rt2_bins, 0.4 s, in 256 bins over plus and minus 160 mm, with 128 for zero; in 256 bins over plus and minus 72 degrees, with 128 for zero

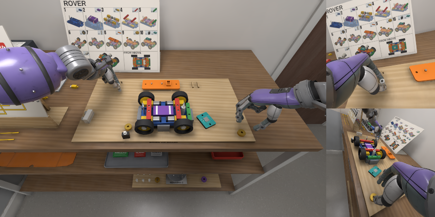R 439 -258 879, -12 12 -98, 70 71 0, 33, tips 15 23 124, 24 71 126, 6 71 125, -10 40 67. L 648 187 848, 9 -33 -94, -96 -27 0, 3, tips 15 -33 124, 16 -58 126, 6 -43 74, -10 -40 66. Base. Head 0 50. Camera 179 0 1254, 64 0 -77, 0 -100 0

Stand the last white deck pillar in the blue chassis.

0 128 128 128 128 128 128 165 128 128 128 128 128 128 128 128 128 128 128 128 127 128 136 128 128 128 255 129 123 127 128 131 126 128 128 126 128 128 126 128 128 128 128 128
